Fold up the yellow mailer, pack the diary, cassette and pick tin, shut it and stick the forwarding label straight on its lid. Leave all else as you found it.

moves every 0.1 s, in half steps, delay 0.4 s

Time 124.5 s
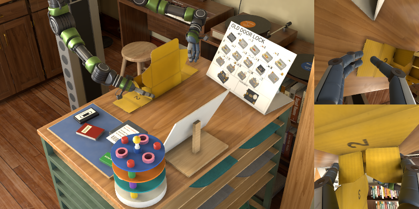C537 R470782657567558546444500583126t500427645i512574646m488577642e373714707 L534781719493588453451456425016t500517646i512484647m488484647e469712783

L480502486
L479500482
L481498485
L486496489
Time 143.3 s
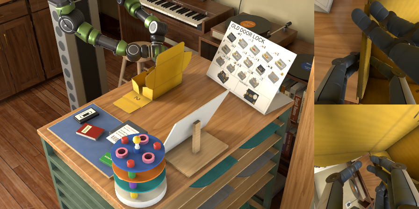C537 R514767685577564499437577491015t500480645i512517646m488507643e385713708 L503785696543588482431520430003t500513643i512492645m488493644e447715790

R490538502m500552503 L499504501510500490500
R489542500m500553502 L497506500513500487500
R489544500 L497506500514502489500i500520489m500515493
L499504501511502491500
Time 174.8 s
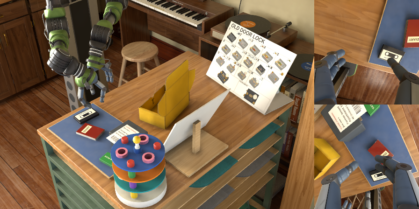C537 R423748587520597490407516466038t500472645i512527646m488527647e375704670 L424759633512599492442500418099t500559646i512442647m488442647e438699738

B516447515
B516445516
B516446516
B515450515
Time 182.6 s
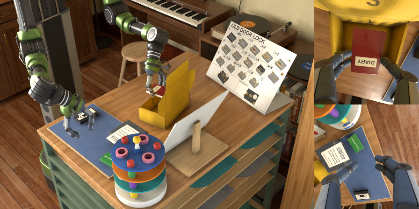C537 R417749543521597493411516456038t500472645i512527646m488527647e361704620 L488760626512599492446500416065t500541645i512459647m488458646e439707715

L532576481500502500500
L525590486
L513590496
L504584501
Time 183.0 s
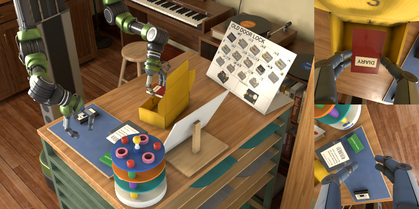C537 R417749543521597493411516456038t500472645i512527646m488527647e361704620 L489761626512599492446500416065t500541645i512459647m488458646e441706714

L500572503
L500556503
L499538504
L500520503
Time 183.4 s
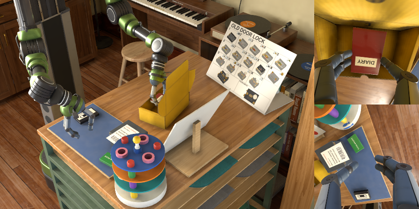C537 R417749542521598493411516456038t500472645i512527646m488527647e361704620 L492776623512599493445500416065t500541645i512459647m488458646e445703710

hold
hold
hold
hold
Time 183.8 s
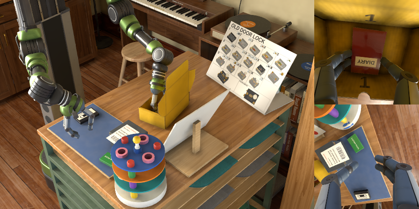C537 R417749543521597493411516456038t500472645i512527646m488527647e361704621 L492785623512599493445500416065t500541645i512459647m488458646e446702708

Rt500492500i500509500m500509500 L499500504t500494500i500507500m500503500
Rt500483500i500517500m500517500 Lt500501500i500501500m500500501
Rt500476500i500524500m500524500 Lt500501500i500498500m500498500
Rt500476500i500524500m500524500 Lt500502500i500497500m500497500
Lt500503500i500496500m500496500
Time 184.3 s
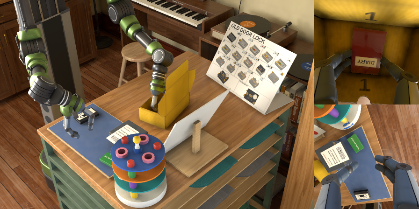C537 R417749543521597493411516456041t500470645i512529647m488529647e361704620 L493785623512599493445501416065t500541645i512459647m488458646e446701707

Lt500509500i500493500m500491500
Lt500516500i500485500m500481500
Lt500522500i500480500m500475499
Rt500499500i500501500 Lt500522500i500477500m500468496
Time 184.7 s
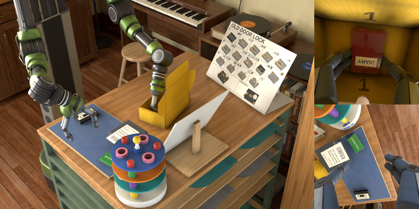C537 R417749543521597493411516456095t500443646i512556647m488556647e361704620 L492785623512599493445501416071t500544645i512456647m488456646e446702707

Lm500477496
Lt500508499i500492499m500493499
Lt500503500m500505503
Lm500507503
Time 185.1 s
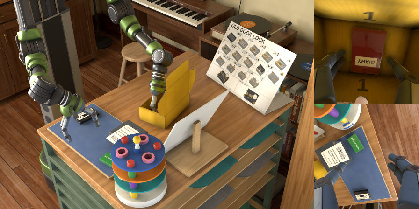C537 R417749543521597493411516456101t500440646i512558647m488558647e361704620 L492786623512599493445501416118t500567646i512434647m488429646e446702708

hold
L500480503
L500446503m500501500
L497416503
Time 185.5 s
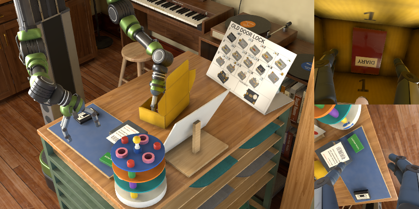C537 R417749543521597493411516456101t500440646i512559647m488558647e361704620 L492786623512599493445500416126t500575645i512427647m488424646e446702708

L492398506
L483394514
L472394520
L445414519501502501500
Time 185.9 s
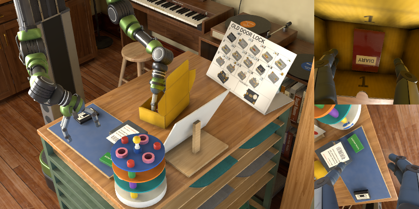C537 R417749543521598493411516456101t500440646i512559647m488558647e361704620 L493779623512599492445500416126t500575646i512426647m488426647e445703709

L407444507500506500500
L373474496501512501500
L353490488500516500500
L346496483500516500500
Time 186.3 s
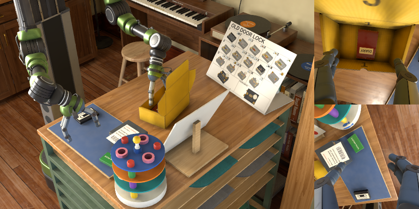C537 R417749543521597493411516456101t500440646i512559647m488558647e361704620 L489763625512599492445500416126t500575646i512426647m488426646e440706714

L346496483500516500500
L346496483499516501500
L346498483500516503500
L346498483499516501500
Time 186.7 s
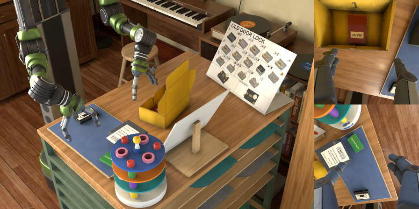C537 R417749543521597493411516456101t500440646i512559647m488558647e361704620 L467760623512599492439501420126t500575646i512426647m488426646e431710719

L344498485499516501500
L346496483499516501500
L346498483501516501500
L353514485501516501500
